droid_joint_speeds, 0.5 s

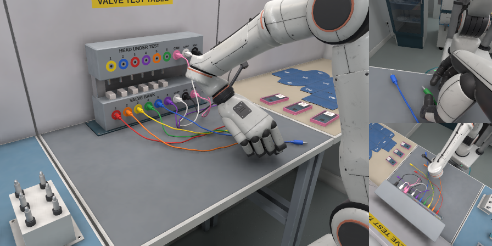R joints -3 17 107 -63 122 158, 425 -118 866, -2 -50 -86, -100 4 0, 12, tips 24 43 154, 25 90 157, 9 62 105, -14 57 93, -30 55 84. Torso joints 357. Base. Camera -83 460 1312, 77 -45 -45, -50 -87 1

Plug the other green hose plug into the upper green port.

[0.03, 0.06, 0.02, 0.07, -0.10, 0.10, 0.98, 0.000, 0.010, 0.000, 0.003, -0.015, 0.000, 0.000, 0.000, 0.000, 0.000, 0.000, 0.000, 0.000, 0.000, 0.000, 0.000, 0.000, 0.000, 0.000]
